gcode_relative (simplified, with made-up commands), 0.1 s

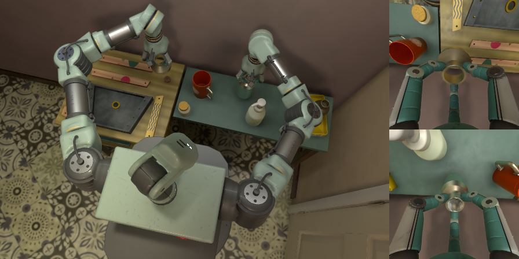R 578 -186 162, 0 0 -100, 49 87 0, 28, tips 0 -20 146, 20 12 146, -19 12 146. L 556 182 221, 0 0 -100, -54 84 0, 39, tips 0 27 145, 24 -13 145, -24 -14 145. Base. Camera -32 -98 1238, 30 8 -95, 20 -98 -1

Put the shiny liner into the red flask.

T1 G91 G1 X-1.4 Y11.1 Z17.2 A0.0 B0.0 C0.0 S12.8
T2 G91 G1 X0.0 Y0.0 Z0.0 A0.0 B0.0 C0.0 S24.0
